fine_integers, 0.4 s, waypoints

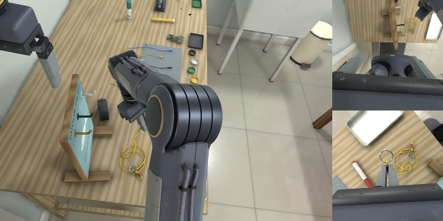R 493 -85 933, -20 -31 -93, -85 53 0, 4. L 359 115 1269, 0 0 -100, 0 -100 0, 110. Camera 124 -135 1589, 56 -1 -83, 15 -98 11
49299,-8495,93331,13588,-24499,2559,437,35943,11525,126899,-31415,10,26,11000

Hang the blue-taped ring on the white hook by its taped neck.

49307,-6667,96152,5937,-25929,1507,21,35945,11519,126896,-31415,11,16,11000
